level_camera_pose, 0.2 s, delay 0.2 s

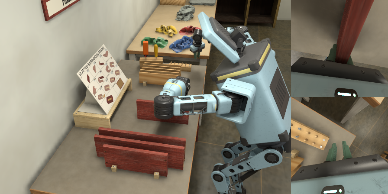R 376 1008 2108, 6 96 26, 87 -18 46, 19. L 178 1039 1403, 0 100 0, 23 0 97, 19. Base. Camera 1117, -2 55 84, 100 3 0
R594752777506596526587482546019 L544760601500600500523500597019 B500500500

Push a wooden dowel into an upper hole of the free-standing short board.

R591753775507596529568475569019 L545760601500600500523500597000
